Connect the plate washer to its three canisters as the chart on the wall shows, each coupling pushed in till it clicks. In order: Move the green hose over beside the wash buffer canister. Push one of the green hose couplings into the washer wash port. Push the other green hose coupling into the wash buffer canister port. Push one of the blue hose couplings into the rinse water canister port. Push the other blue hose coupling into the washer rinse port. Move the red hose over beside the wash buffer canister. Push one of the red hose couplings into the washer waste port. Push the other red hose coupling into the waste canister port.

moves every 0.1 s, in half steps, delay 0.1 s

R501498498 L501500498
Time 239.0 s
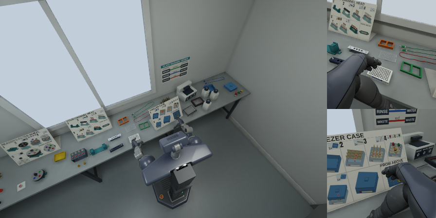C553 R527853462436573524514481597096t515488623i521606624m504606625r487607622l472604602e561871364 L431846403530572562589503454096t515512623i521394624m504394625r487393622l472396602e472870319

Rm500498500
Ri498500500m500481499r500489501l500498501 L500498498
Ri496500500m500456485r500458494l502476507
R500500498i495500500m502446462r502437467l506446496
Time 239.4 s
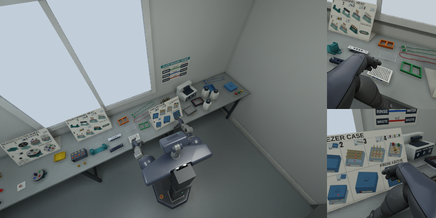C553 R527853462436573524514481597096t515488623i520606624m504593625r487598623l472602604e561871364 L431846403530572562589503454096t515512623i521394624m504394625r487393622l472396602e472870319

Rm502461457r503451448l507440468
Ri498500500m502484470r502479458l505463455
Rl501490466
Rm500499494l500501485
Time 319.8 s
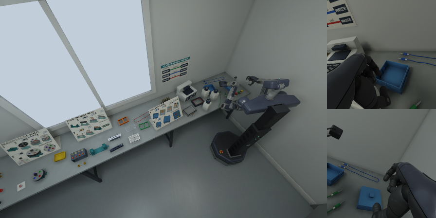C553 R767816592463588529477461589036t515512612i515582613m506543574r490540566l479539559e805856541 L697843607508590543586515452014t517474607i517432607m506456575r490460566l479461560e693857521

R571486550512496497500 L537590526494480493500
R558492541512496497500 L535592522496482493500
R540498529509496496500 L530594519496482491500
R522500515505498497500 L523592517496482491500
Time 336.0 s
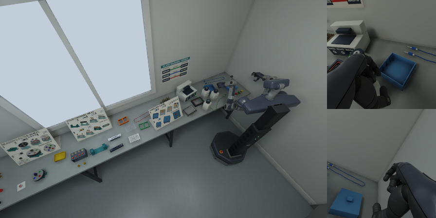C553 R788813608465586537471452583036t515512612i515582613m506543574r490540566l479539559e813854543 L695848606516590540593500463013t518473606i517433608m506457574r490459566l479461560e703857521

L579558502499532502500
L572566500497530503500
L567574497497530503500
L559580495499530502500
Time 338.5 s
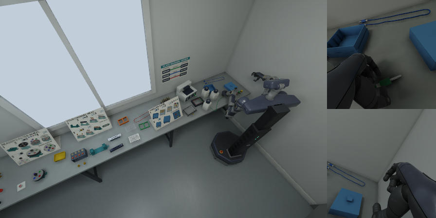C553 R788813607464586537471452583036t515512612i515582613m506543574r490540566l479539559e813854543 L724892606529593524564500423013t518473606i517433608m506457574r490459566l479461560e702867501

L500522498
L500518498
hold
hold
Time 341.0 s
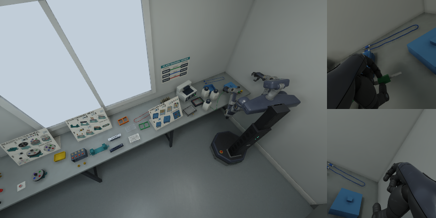C553 R788813608464586537471452583036t515512612i515582613m506543574r490540566l479539559e813854543 L719871606508596526541521411003t518467607i518441607m507456563r490458557l478459551e701866504

L479434481508524525500m500499499r500499499
L478438477509524527500
L475440475507524527500
L472444472506524525500
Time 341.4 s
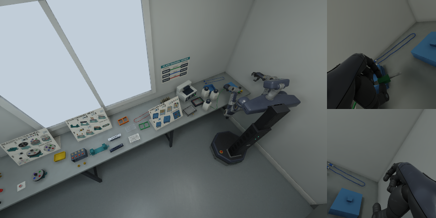C553 R788813607464586537471452583036t515512612i515582613m506543574r490540566l479539559e813854543 L714857602494594532518533407004t518467607i518441607m507455562r490457556l478459551e699866504

L471446468508524525500
L470450464509524527500
L469452460507524527500
L466456457506524525500
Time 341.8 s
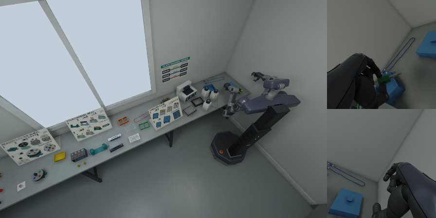C553 R788813608464586537471452583036t515512612i515582613m506543574r490540566l479539559e813854543 L708847597484591539497539408004t518467607i518442607m507455562r490457556l478459551e697867503

L464458456508524525500
L461462454509524527500
L459466453509524527500
L459470451508524525500
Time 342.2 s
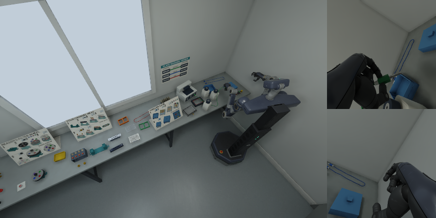C553 R788813607464586537471452583036t515512612i515582613m506543574r490540566l479539559e813854543 L699836586473583550469542414004t518467607i518442607m507455562r490457556l478459551e694868499

L456472449506524525500
L452476448506524525500t501492495i501507498l500499500
L449480447508526525500t501490494i501508497
L447484445508526525500t502488493i502510495
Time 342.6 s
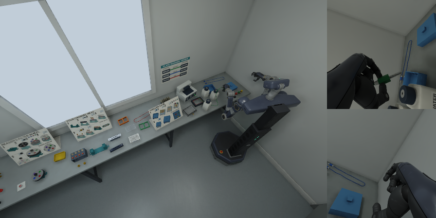C553 R788813608464586537471452583036t515512612i515582613m506543574r490540566l479539559e813854543 L688830576469574560446539425004t518467607i518441608m507455562r490457556l478458551e692869494

L446488444509524527500t501487492i502512494
L443492446509524527500t502485491i503514493
L441494447508526525500t502483490i503515492
L438500450508526525500t502483489i503515491
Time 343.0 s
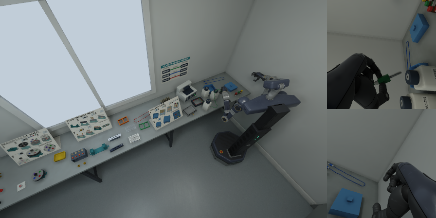C553 R788813607464586537471452583036t515512612i515582613m506543574r490540566l479539559e813854543 L678828566467564570429532437003t518467606i518442607m507455562r490457556l478458551e690870489

L432504451508524525500
L428508454508524525500
L427512459508526525500
L425518465508526525500
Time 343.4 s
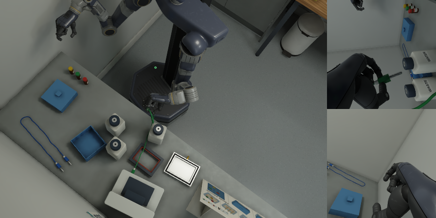C569 R403828461483586451440452436036t515512612i515582613m506543574r490540566l479539559e449869513 L509843373441551437579519442003t518466606i520442607m507455562r490457556l478458551e556884425

L557522448474524498500e517490463
L547526449474522498500e525492471
L538530453478520497500t502485491i502514493e532492479
L524530469484514496500t501490494i501510496r499499499e527496492
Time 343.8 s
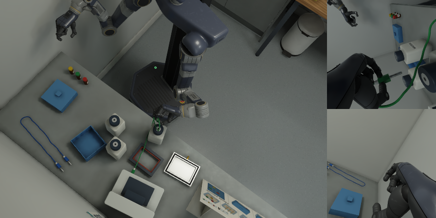C569 R403828461483586451440452436036t515512612i515582613m506543574r490540566l479539559e449869513 L520848361431540440567505426003t519466606i519442607m507455562r490457556l478458551e560883418

L510524482492506498500t500493496i501506498l500500499e520500503
L503514495496502499500
Li501507497l501500500
hold
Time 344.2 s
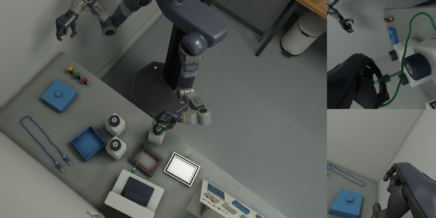C569 R403828461483586451440452436036t515512612i515582613m506543574r490540566l479539559e449869513 L522853358428537441563500422003t518466606i518441608m507455562r489457555l478458550e564882418

hold
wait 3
L500500502
hold
hold
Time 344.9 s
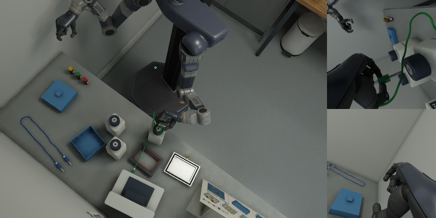C569 R403828461483586451440452436036t515512612i515582613m506543574r490540566l479539559e449869513 L522853358428537441563500423003t518466606i518441608m507455562r489457555l478458550e564882418

L501498502
hold
L502506500500500502500
L502518500499500506500
L504522501499500506500
L504518501
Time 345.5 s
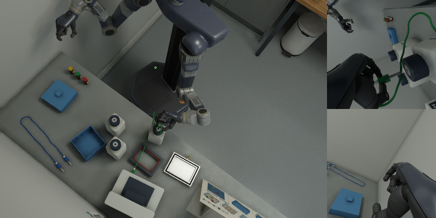C569 R403828461483586451440452436036t515512612i515582613m506543574r490540566l479539559e449869513 L522855358427536441563501423003t518466606i518441608m507455562r489457555l478458550e563883420

L502512500
L501510502
L501510502
L500512502
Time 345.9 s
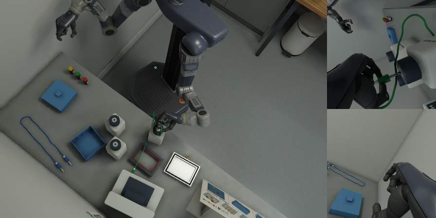C569 R403828461483586451440452436036t515512612i515582613m506543574r490540566l479539559e449869513 L522858358427535441563501423003t518466606i518441608m507455562r489457555l478458550e563884422

L500512500501500502500
L502512500505500505500
L503514503507500506500i501509496r500500501
L501518502507500504500t502491495i502511494
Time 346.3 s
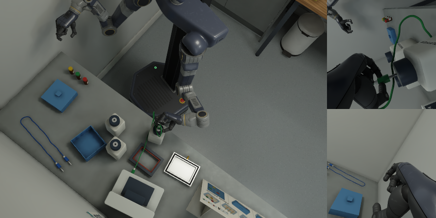C569 R403828461483586451440452436036t515512612i515582613m506543574r490540566l479539559e449869513 L522860357426534441563504423003t517466606i518441608m507455562r489457555l478458550e563884424

L500518500505500503500t503489494i503512493
Lt504488493i503514492
Lt504486492i502515491
Lt504484492i502516491
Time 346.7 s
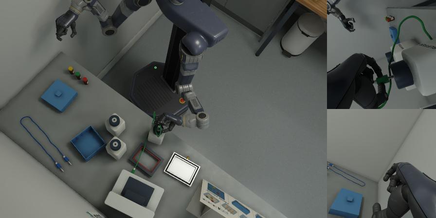C569 R403828461483586451440452436036t515512612i515582613m506543574r490540566l479539559e449869513 L522862357426534442563508423003t516466605i520441607m507455562r490457556l478458551e562885426

hold
Lt504488494i502513493
L502500500t504490495i502511495
Lt504492496i502509496
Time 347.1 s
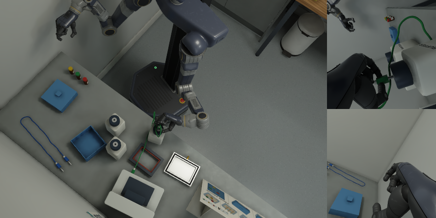C569 R403828461483586451440452436036t515512612i515582613m506543574r490540566l479539559e449869513 L522863357426534442563508423002t516466605i518441607m507455562r490457556l478458551e562885426

L500500502t503493496i501508496
Lt502494497i501507497
hold
L501500502t502495498i501507497
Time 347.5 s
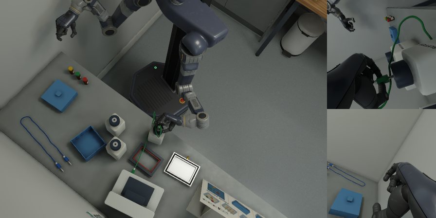C569 R403828461483586451440452436036t515512612i515582613m506543574r490540566l479539559e449869513 L522862357426534442563508423003t517466605i518441608m507455562r490457556l478458551e562885425

Lt501497499i500504499
Lt500500499i500501500
Lt500501500i500499500
Lt501503499i500498499
Lt501502500i500498499
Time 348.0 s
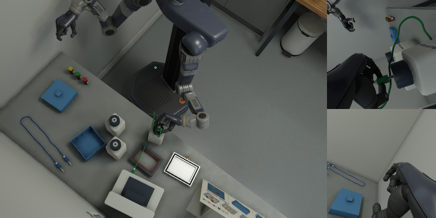C569 R403828461483586451440452436036t515512612i515582613m506543574r490540566l479539559e449869513 L522862357426534443563508423004t517467606i518440609m507455562r490457556l478458551e562885425

hold
L501494502i500498500m500500501
L501484504498500500500i500499500m500501505r500500503l500501501
L501478504499500498500
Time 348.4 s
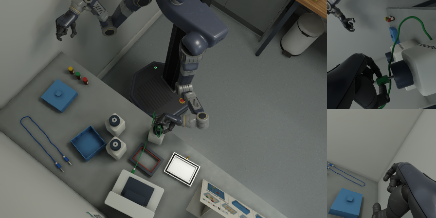C569 R403828461483586451440452436036t515512612i515582613m506543574r490540566l479539559e449869513 L522862357426534443563508423008t518469606i518438608m507455563r490457556l478458551e562885425

L501478504499500498500l500501501
L501484504r500501501l500500501
Lm500500503r500500502l500501503
Lm500501505r500503504
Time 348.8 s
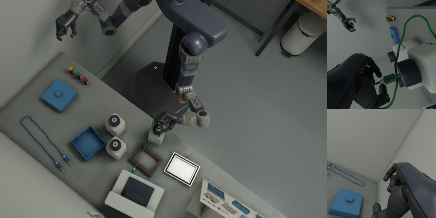C569 R403828461483586451440452436036t515512612i515582613m506543574r490540566l479539559e449869513 L522858358426535442563506423007t518469606i518437608m507456567r490457559l478459552e563884423

Lm500500505r500501503l501502504
L502500500m500500504r500500502l501501503
Lt500496500i500505500r500501504l501501504
hold
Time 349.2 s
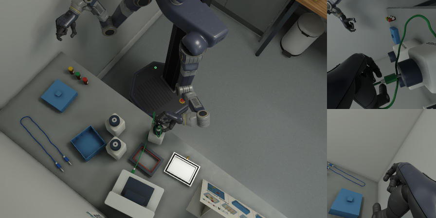C569 R403828461483586451440452436036t515512612i515582613m506543574r490540566l479539559e449869513 L522858358426535442563506423007t518469606i518437608m507456572r490459562l478461556e563884423

Li501505500
Lt500498500i501505500
Lt500498500i501505500
Lt500500501i500505500
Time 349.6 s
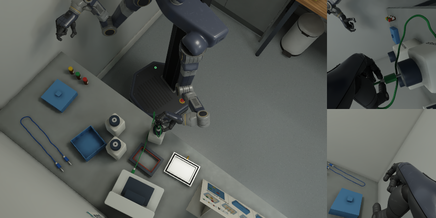C569 R403828461483586451440452436036t515512612i515582613m506543574r490540566l479539559e449869513 L522858358426535442563506423000t518465606i519443608m507456574r490460566l479461559e563884423

Lt500500499i500502498
Lt501495497i501505496m500500498r500500497l500499498
Lt501490494i502508494m500500497l501500497
Lt501489495i502510495m500500497r500500497l501499497
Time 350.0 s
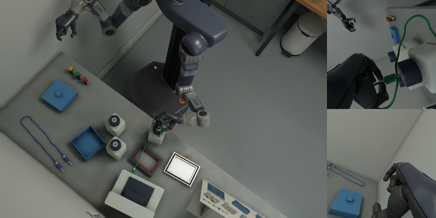C569 R403828461483586451440452436036t515512612i515582613m506543574r490540566l479539559e449869513 L522858358426535442563506423000t518465606i519446607m507456573r490460565l479461559e563884423

L501502502m500500497r500500497l501499498
L500508500m500500497r500500497l501499498
L499514498501500502500m500500497r500500497l500500498
L500518500507500506500t502489495i502510494m500500497r500500497l500500498
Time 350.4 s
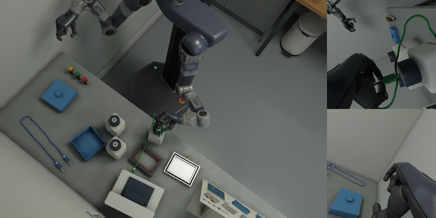C569 R403828461483586451440452436036t515512612i515582613m506543574r490540566l479539559e449869513 L522859358426534442563506423000t517464606i519446607m507456569r490460561l479460555e563884423

L502522500511500507500
L502524499513500507500m500500497r500499497l500499498
L502528500511500505500
L502532500
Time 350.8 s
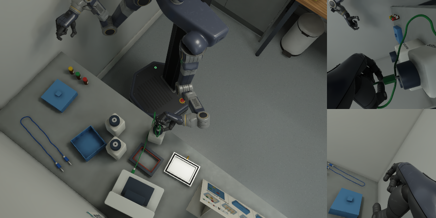C569 R403828461483586451440452436036t515512612i515582613m506543574r490540566l479539559e449869513 L522859358424533444563514423000t515464606i519446607m507456566r490460558l479460553e562884425

L502526500m500499498r500499499l500499499
L501524502
L498520501499502496500
L494508501492502490500r500499499
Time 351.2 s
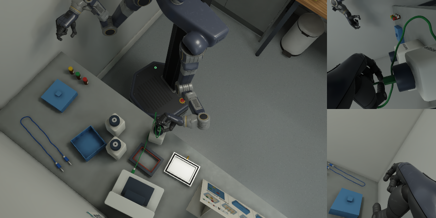C569 R404828461483586451440452436036t515512612i515582613m506543574r490540566l479539559e449869513 L523862358424533444563516424000t515464606i520447607m507455563r490458557l478458551e562885426

L494502501492502490500
L494502499495500495500
L496502499
hold
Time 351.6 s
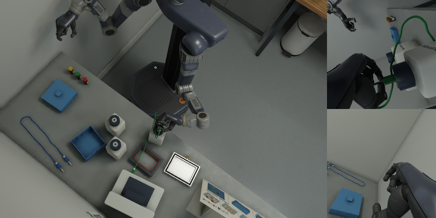C569 R403828461483586451440452436036t515512612i515582613m506543574r490540566l479539559e449869513 L522862358426535443563509423000t516464606i520447607m507455563r490458556l478458551e562885425

hold
L500500500t503490495i501508495m500500501r499499501
L500496500t502498498i500500498m500501505r500501504l500501501
L498494500t502506501i499490500m499499507r500502508l500501505
L501492502t501509501i498487501m499501509r500501506l501502505
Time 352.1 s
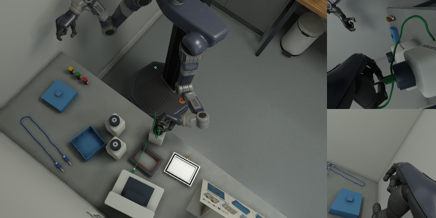C569 R403828461483586451440452436036t515512612i515582613m506543574r490540566l479539559e449869513 L522861358426535443563509423000t517464606i520446607m507456565r490458557l478459551e562884425

L512490511t500510502i497488502m500501507r500500503
L526488520t499506500r500500502l500500502
L542482530t500501500i500499500r500500502l500500502
L551472535501498502500e520500503
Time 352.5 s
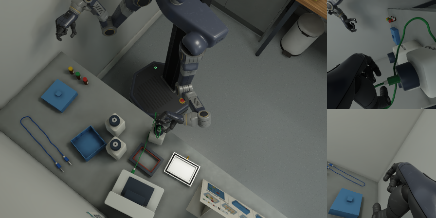C569 R403828461483586451440452436036t515512612i515582613m506543574r490540566l479539559e449869513 L524860360426534443563508423015t517475607i517432608m506457574r490459564l479460556e563884425

L553456521507490504500r500501501l500500502e530496495
L549444501515482506500r500501501e535492481
L542442485519478508500e538490478
L538448476520476511500l501501501e534490479
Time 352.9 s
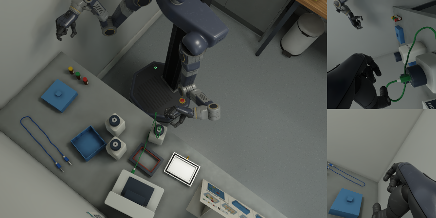C569 R403828461483586451440452436036t515512612i515582613m506543574r490540566l479539559e449869513 L536851363429536439569514429014t517474607i518433608m506457574r490460566l478460559e568884423

L539452474520476513500
L539456474520476513500
L537458474520476513500
L536460476522478513500
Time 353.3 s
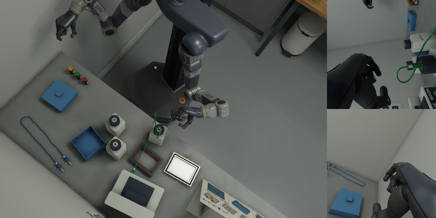C569 R403828461483586451440452436036t515512612i515582613m506543574r490540566l479539559e449869513 L543841358437540434577529443014t517474607i518433608m506457574r490460566l479461560e575881418

L536464480521480515500
L533466481521480515500
L530470484523480516500
L527476488523480516500
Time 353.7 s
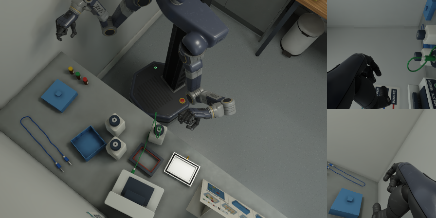C569 R403828461483586451440452436036t515512612i515582613m506543574r490540566l479539559e449869513 L551833353443545431581545463014t517474607i518433608m506457574r490460566l479461560e578878413

L522484493521482515500
L516488500517486514500
L512494503514490511500
L507498504509492506500
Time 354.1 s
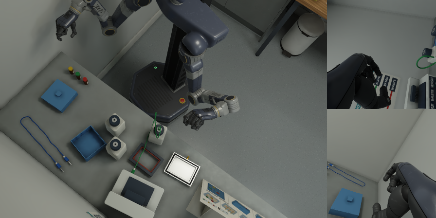C569 R403828461483586451440452436036t515512612i515582613m506543574r490540566l479539559e449869513 L557828350447551432578560485014t517474607i518433608m506457574r490460566l479461560e580877412

L503498503503496503500
hold
L500500502500500500500
hold
hold
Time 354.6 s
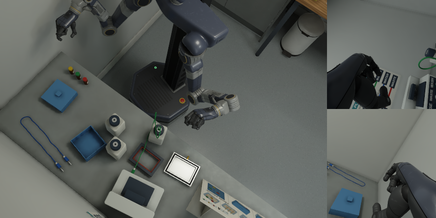C569 R403828461483586451440452436036t515512612i515582613m506543574r490540566l479539559e449869513 L558828350448552432577563490014t517474607i518433608m506457574r490460566l479461560e579878413

L501498502 B502500506
B505500518
B509500531
B513499543
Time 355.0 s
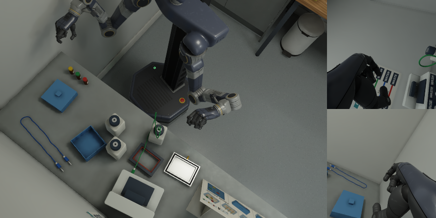C569 R404828457484586451441452435036t515512612i515582613m506543574r490540566l479539559e448869510 L561828350450552431577563492014t517474607i518433608m506457574r490460566l479461560e580878413

B516499553
B518500561
B520500567
B521500572
